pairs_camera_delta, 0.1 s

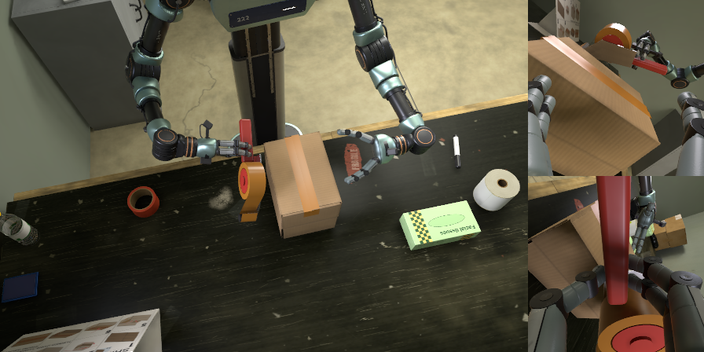R -57 -73 1244, 95 7 30, 31 -15 -94, 16, tips 0 -16 145, 12 17 147, -12 16 147. L 248 -59 1251, -98 20 -5, -20 -97 -14, 126, tips 0 75 145, 12 -74 147, -12 -74 147. Base. Camera 1318, -5 -47 -88

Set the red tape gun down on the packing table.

R: position x=-13 y=+41 z=-5 rotation rx=+7.0 ry=-0.8 rz=+6.3 grip=-15 thumb thumb_x=+0 thumb_y=+28 thumb_z=-15 index index_x=+0 index_y=-20 index_z=-8 middle middle_x=+0 middle_y=-23 middle_z=-11 | L: position x=-2 y=+0 z=+0 rotation rx=+9.9 ry=-2.0 rz=+0.5 index index_x=+0 index_y=+1 index_z=+1 middle middle_x=+0 middle_y=+0 middle_z=+0 | base forward=+0 left=+0 turn_left=+0.0
